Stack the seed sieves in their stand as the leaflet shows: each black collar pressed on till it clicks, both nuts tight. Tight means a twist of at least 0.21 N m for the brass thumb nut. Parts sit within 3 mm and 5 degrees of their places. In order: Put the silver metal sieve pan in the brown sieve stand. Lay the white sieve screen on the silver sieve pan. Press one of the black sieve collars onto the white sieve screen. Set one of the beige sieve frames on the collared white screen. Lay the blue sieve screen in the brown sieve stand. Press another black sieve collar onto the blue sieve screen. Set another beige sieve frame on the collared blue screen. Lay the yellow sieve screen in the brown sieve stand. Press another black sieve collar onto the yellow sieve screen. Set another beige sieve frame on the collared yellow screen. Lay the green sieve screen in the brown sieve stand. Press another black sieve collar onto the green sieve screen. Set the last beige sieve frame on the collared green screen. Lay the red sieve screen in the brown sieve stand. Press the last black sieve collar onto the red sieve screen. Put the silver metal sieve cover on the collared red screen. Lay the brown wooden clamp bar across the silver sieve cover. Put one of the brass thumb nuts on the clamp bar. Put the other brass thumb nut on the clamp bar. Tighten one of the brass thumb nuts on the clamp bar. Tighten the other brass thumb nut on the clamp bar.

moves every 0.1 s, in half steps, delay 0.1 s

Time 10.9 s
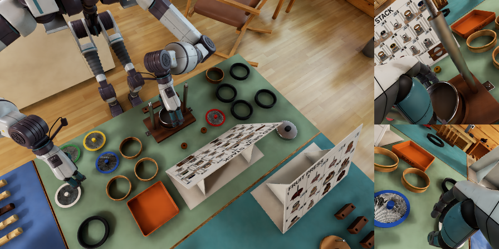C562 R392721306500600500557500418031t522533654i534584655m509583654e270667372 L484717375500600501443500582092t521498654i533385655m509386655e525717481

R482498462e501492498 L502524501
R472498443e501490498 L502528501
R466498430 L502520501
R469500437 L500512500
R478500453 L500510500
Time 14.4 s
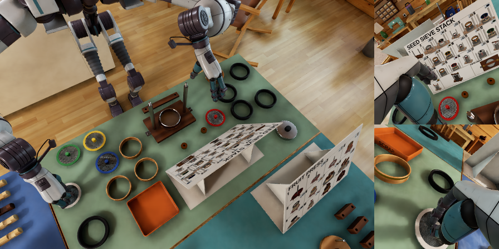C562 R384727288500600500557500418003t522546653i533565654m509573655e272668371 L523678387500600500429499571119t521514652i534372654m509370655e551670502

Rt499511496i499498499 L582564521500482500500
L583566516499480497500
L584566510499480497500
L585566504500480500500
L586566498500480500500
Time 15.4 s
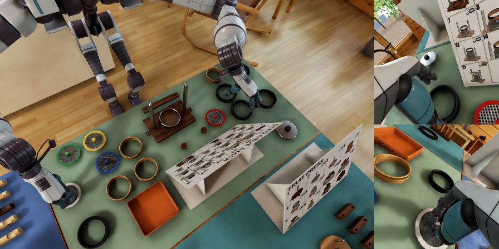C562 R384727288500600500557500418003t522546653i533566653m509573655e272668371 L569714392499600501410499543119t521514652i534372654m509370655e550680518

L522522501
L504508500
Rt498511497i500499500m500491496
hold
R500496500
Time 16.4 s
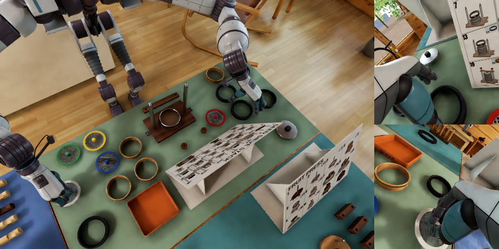C562 R388719290501600500557500418003t522546653i533566654m509573655e273666370 L575720393500600500409500542119t521514652i534372654m509370655e550682519

R594474553500502500500t498514495m499489495e553506468
R596476554e558508466
R593476555502502501500e566508464
R594476553502504501500e573508463
R597476552500504500500e580504464
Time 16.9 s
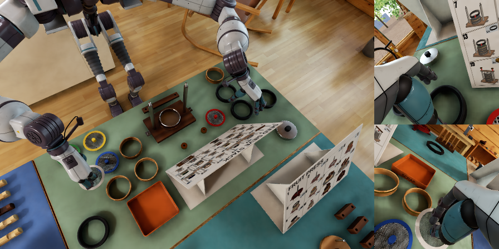C562 R412711304500600500555500416003t522546653i533566653m508573654e287668361 L575720393500600500409500542119t521514652i534372654m509370655e550682519

R598476550500504500500e583504466
R599474549500504500500e589502467
R599474549500504500500e595500470
R598472546500504500500e597498474
R597472548500504500500e600496478
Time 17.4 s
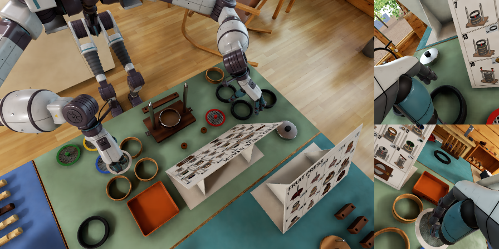C562 R439705318500600501551501414003t522546653i533566653m508573654e311668352 L575720393500600500409500542119t521514652i534372654m509370655e550681519

R596474549500504500500e602494482
R597474552t497513495e602490486
R595474556498502499500e603492491
R591478562e599490496
R585484568e594490500
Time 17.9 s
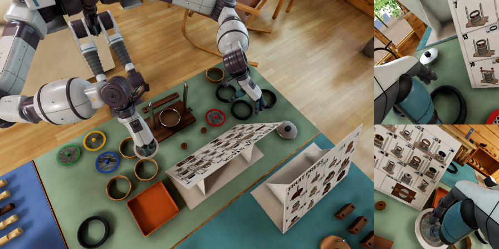C562 R465697332500600501549500413003t521546653i533566653m508573654e338667348 L575720393500600500409500542119t521514652i534372654m509370655e550681519

R575492579500498500500e585496504
R563502588500494500500e574502507
R546516597498492499500e557510509
R529530599500490500500e543520510
R510546597500490500500e525532509
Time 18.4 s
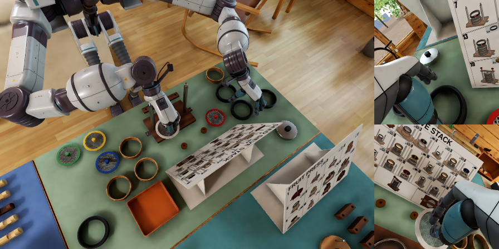C562 R484697354500600500551500414003t521546653i533566653m508573654e360666349 L575720393500600500409500542119t521514652i534372654m509370655e550682519

R497556588500492500500t496513496i500499500e514536508
R491556566e502534505
R490544543502498501500e500524504
R493524521502498501500
R496508507
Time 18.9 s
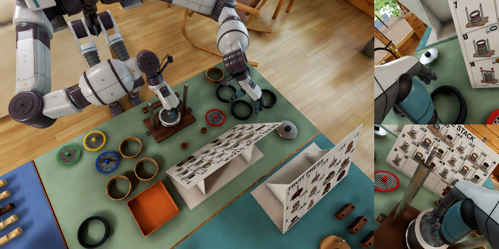C562 R484710375500600500556500417003t521546653i533565654m508573654e364674351 L575720393500600500409500542119t521514652i534372654m509370655e550681519

hold
hold
R501508503 L502514501500498500500
R502514505 L503528504
R503518504 L503532504
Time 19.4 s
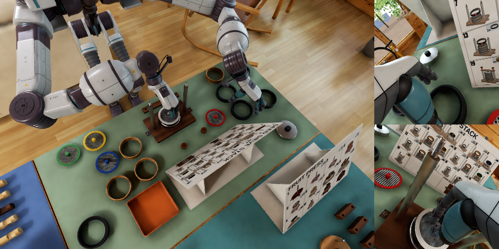C562 R483712376500600500557500418003t521546653i533565654m508573654e363675351 L576722393500600500409500542119t521514652i534372654m509370655e549682519

R502516501 L502526501
R500516500 L500524500
R500512500 L498522499t500499500i500502500m500501499
R500510500 L500516500t500496501i500505500m500505499
R500508500 L500510500t500495501i500504500m500504500
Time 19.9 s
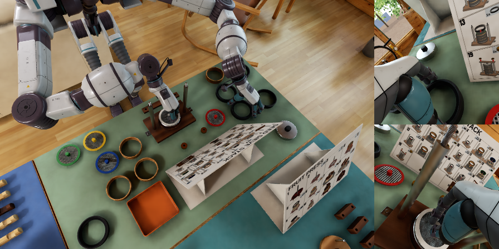C562 R484716377500600500557500418003t521546653i533565654m508573654e363678352 L576729393500600500409500542119t521513652i534375655m509371654e549684520

R500508500 Lt500493501i500495498m500506500
R500506500 Lt500497501i500493498m501506501
R500506500m500488494
R500506500 Lm500505500
Lm500504500
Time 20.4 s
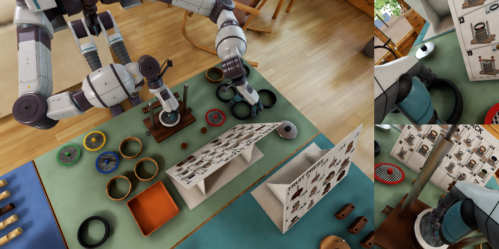C562 R484718377500600500557500418003t521546653i533565654m509573654e363679352 L576730393500600500409500542112t521509653i533375655m509379655e549685520

Lm500504500
Lt500496501i500499500m500501500
Lt500489502i500502501m500503500
Lt500483503i500506502m500506500
Lm500508500
Rt497510496i501500500m499491496 Lm500510500
R500502500t499503499i501500500m500497499
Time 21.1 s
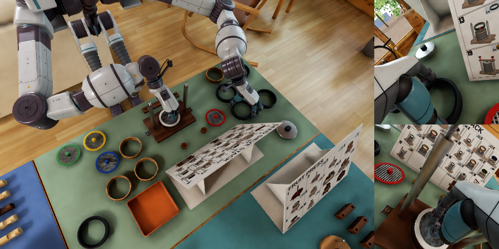C562 R484718377500600500557500418003t521546653i533565654m509573654e363679352 L576730393500600500409500542106t522505654i534377656m509380655e549685520

R500500500t500499500i500501500m500501500
hold
Rt499499500i499502500m500501500
R500498500
Rt499497500i500504500m500503500 L500496500
R500498500t500492500i500511501m500507500 L498472499
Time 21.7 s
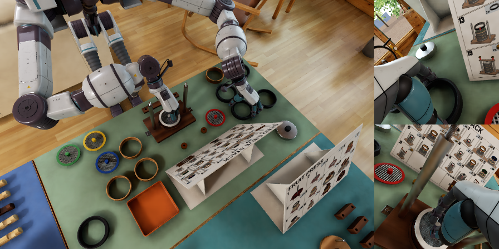C562 R484718377500600500557500418007t521544653i533567654m509576655e363679352 L576730393500600500409500542106t522505654i534377656m509380655e549685520

R500494500t500489499i500516500m500511499 L490446497500502500500
R499472502t501491500i500513501m500508500 L466436488500506500500e506480485
R493454505m500503500e501472494 L439440477500510500500e505484475
R471458523m500499500e488476493 L421450469501514498500e501492466
R447476541500498500500i501500500m500497500e472490493 L412458465501514498500e498498458
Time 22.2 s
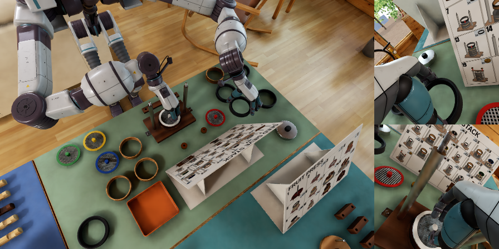C562 R483712377500600500557500418031t521533653i533583654m509586654e363676351 L569717390500600500411500545106t522505654i534377656m509380655e550682518

R424494549500496500500m500498500e453504494 L410462461502514501500e497502452
R411504544e437508494 L411464459501516503500e495502447
R402512519502498501500e416508494 L412466457502516501500e493502443
R400516490e396506497 L414466457500514500500e491500438
R408516460e383500501 L413466456500514500500e490500437
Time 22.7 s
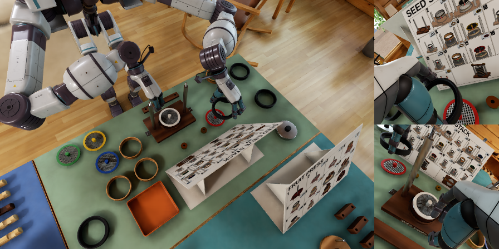C562 R463710387501600499559499419031t521532653i534583654m509583654e349676350 L544707380500600500418500558106t522505654i534377656m509380655e548682505

R418514438e380494506 L413466456500514500500e487498433
R428512423e384490511 L409474458501514503500e484498434
R435512415e390488516 L407480462501516503500t498487502
R441512412500502500500e400488519 L405490470500516500500
R446512408e412488522 L402502479500516500500
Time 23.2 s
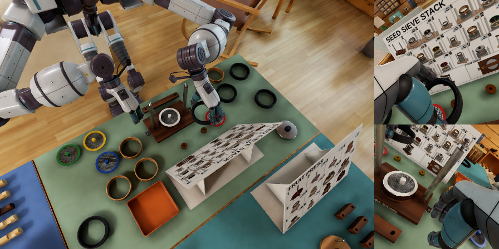C562 R441714370500600500559500419031t521532653i534583654m509583654e317675352 L520699368500600500427500568106t522505654i534377656m509380655e545682487

R449510407500502500500e423488523 L402518495500518500500
R452512406e427488523 L406534509502518501500
R454512406500502500500 L411544524501516503500
R455510404 L421550534499514502500t501488502
R457512405 L443546537500510500500
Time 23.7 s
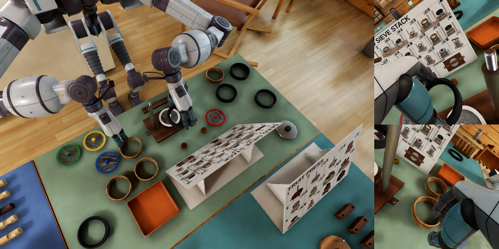C562 R427717345500600501557501418031t521532653i534583654m509583654e297672358 L493705368500600500439500579106t521505654i534377656m509380655e540687479

R460514409e461490517 L464534532
R464514425 L483518518
R474510444
R484506471 L502502501
hold
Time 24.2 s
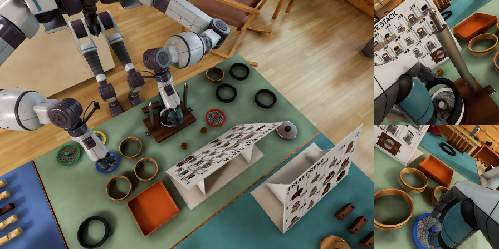C562 R417720323500600501557501418031t521532653i534583654m509583654e288670362 L484713374501600500442500582106t522505654i534377656m509380655e539692482

hold
R502500501
hold
hold
L499514502
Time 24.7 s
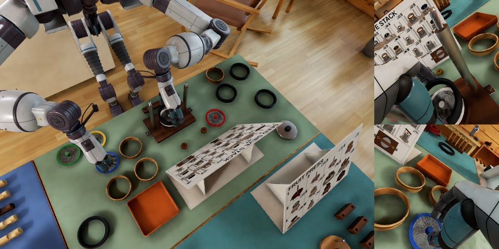C562 R417721322500600501557500418031t521532653i534583654m509583654e287670362 L484713374500600500442500582106t522505654i534377656m509380655e539692482

L496526503
L499526502
L500516500
L500514500
L499514502
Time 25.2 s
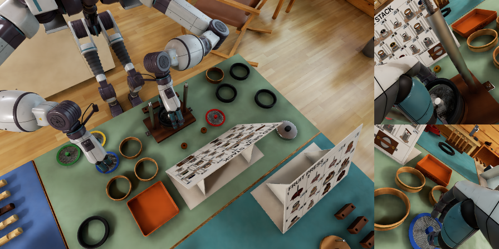C562 R417720322500600500557500418031t521532653i534583654m509583654e287670362 L484718375500600500442500582106t522505654i534377656m509380655e539694483

L500512500
L500510500
L500510500
L500508500
hold
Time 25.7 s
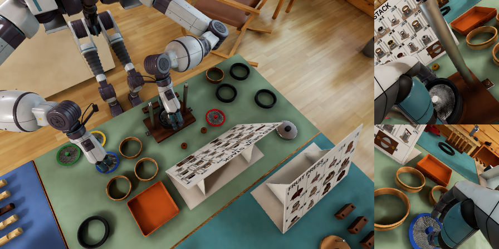C562 R417720322500600500557500418031t521532653i534583654m509583654e287670362 L484721375500600500442500582106t521505654i534377656m509380655e539696484

L500506500
Le503496502
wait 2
Lt500491502i499502501m500507501
L500504500t500497500i500501500m500502500
L500502500t500501500i500501500m500499500
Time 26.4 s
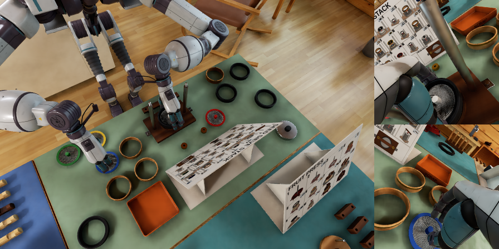C562 R417720322500600500557500418031t521532653i534583654m509583654e287670362 L484721375500600500442500582107t521505654i533376656m509380655e539695484

Li500499500
hold
L499502502t500499500m500498500
L500500500t500501500i500498499m500496500
L500494500t500504499i500497499m500493500
L500470500t500506498i500495498m500492500
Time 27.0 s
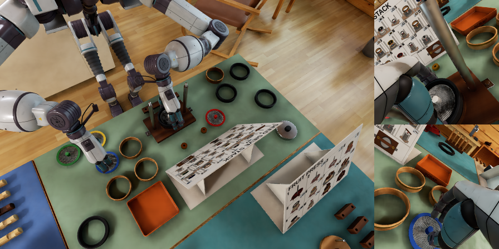C562 R417720322500600500557500418031t521532653i534583654m509583654e287670362 L484721375500600500442500582111t521508653i533376655m509378655e539695484

L495446504t500504499i500493498
L483446527500494500500
L469464551500488500500t500497501i500498499m500502500e500488491
L461482577502480501500m500504500e509478500
L462496596502474501500e520454509
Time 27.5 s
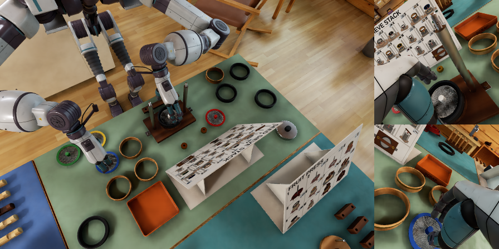C562 R417721322500600501557500418031t521532653i534583654m509583654e287670362 L481710380500600500439500579119t521513652i533372654m509370655e540692482

L482506607503470499500i501496499e531434527
L509508606503466499500i501494498e538424547
L544510593503466502500e539416570
L573512578503468502500i500498499e537410589
L592512565504470500500i500497499e532428603
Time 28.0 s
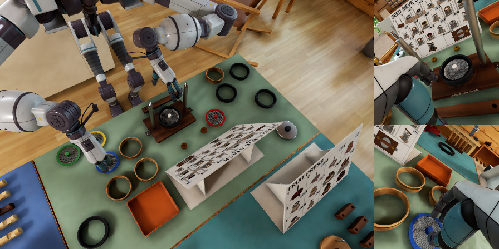C562 R417720322500600501557500418031t521532653i534583654m509583654e287670362 L480711407500600499419501559115t521510653i534375655m509374655e548675493

L598510557503470499500e519460605
L599510553502472501500e509478603
L598510550502472501500e505484601
L597510552500472500500e498488598
L595510556501470498500e497484595
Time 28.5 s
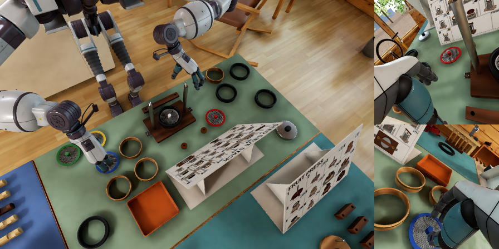C562 R417720322500600500557500418031t521532653i534583654m509583654e287670362 L509714424499600500405499532115t521510653i533375655m509374655e553663527

L595512560501470498500
L591512562501472498500
L590514564501476498500
L588516561501478498500
L573516550500486500500
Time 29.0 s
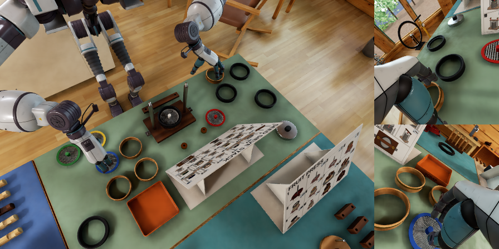C562 R417720322500600500557500418031t521532653i534583654m509583654e287670362 L532717439499600500400499508115t521510653i533375655m509374655e550660547

L554514535498494499500
L528508520
L508504507501498498500
hold
L499500497
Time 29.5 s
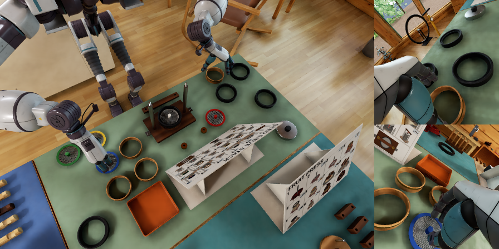C562 R417720322500600500557500418031t521532653i534583654m509583654e287670362 L544720448500600500400500501115t521510653i533375655m509374655e547657559

L500502500
L500516500
L502530501
L502530501
L500524500t500498500i500498499m500501500
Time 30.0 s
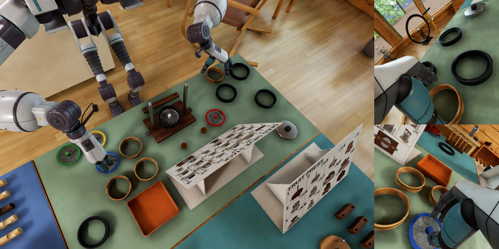C562 R417720322500600500557500418031t521532653i534583654m509583654e287670362 L544725448500600501400500501115t521510653i533375655m509374655e547658559

L500516500t500495500i500502499m500505500
L500510500t500495500i500501499
Lt500495500i501499499m500505500
Lt500495500i501496498m500505500
Lt500495500i501495498m500505500
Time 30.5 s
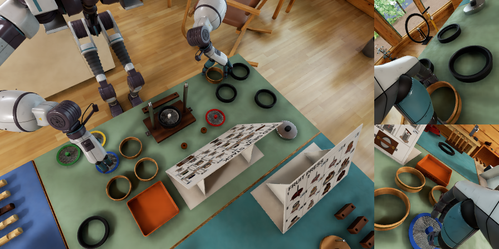C562 R417720322500600500557500418031t521532653i534583654m509583654e287670362 L544728448500600500400500501104t522504653i533382657m509379655e547659558

Lt500495500i500490497m500505500
Lt500501500m500505500
Lm500505500
Lt500494501i500497499m500502500
Lt500485501i500501500m500502500
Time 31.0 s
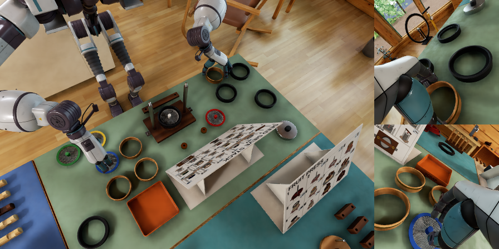C562 R417720322500600500557500418031t521532653i534583654m509583654e287670362 L544728448500600500400500501101t522502653i533377656m509386655e547659558

Lt500479501i500503501m500504500
Lt500484501m500508500
L498496499t500486500i500501500m500510499
L497476498500502500500
L491458492500504500500e503486499
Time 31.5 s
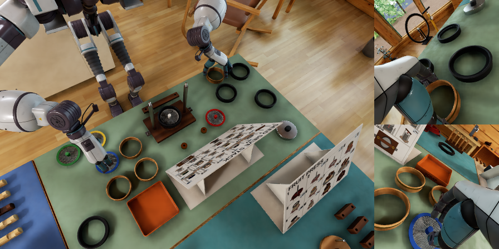C562 R417720322500600500557500418031t521532653i534583654m509583654e287670362 L544727448500600500400500501094t522495654i533379656m509383655e547659558

L467458472500512500500m500511500
L441468453500520500500
L425478442500524500500
L418484438500526500500
L412486439500528500500e516512417
